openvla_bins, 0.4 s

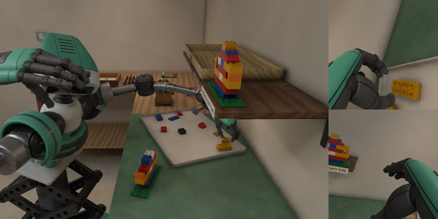R -195 -39 494, 64 54 55, 77 -43 -48, 96, tips 15 -12 123, 21 106 124, 4 106 125, -13 107 122, -28 104 102. L 287 125 1142, 21 86 47, -74 -17 65, 39, tips 15 -20 124, 23 -74 125, 7 -74 126, -10 -40 66, -21 -38 59. Base. Camera 621, 1 -92 -39

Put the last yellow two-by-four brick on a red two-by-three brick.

128 128 128 128 128 128 255 128 128 128 128 128 128 128 128 128 128 128 128 128 128 128 123 130 128 150 207 146 105 128 128 128 128 128 128 128 128 128 128 128 128 128 128 128 128 128 128
